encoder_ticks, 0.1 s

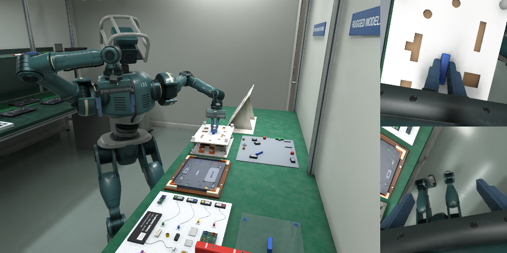R joints 130 37 -100 103 -56 97 -115, 392 -140 344, 0 0 -100, 0 -100 0, 110. L joints 86 140 -100 130 -75 66 -60, 172 453 100, 29 -28 -92, -69 -72 0, 14. Torso joints 365. Base. Camera 1384 -361 616, -83 45 -32, 48 88 0
3526,2473,907,3217,1408,3155,736,110,3030,3639,911,3529,1193,2796,1368,14,365,0,0,2048

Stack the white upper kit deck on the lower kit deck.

3526,2473,907,3218,1408,3155,736,110,3033,3641,908,3528,1194,2795,1357,0,365,0,0,2048
